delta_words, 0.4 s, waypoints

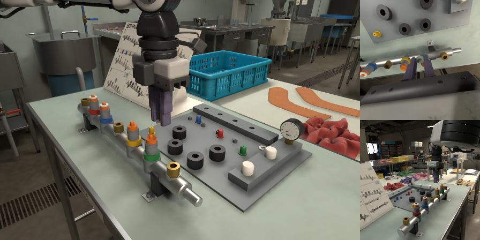R -36 211 435, 0 100 0, 68 0 -73, 19. Base. Camera 351, 0 45 89, 100 -1 0

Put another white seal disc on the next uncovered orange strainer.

R left 61 up 4 away 23 tipaway 0 close 6 B500500500
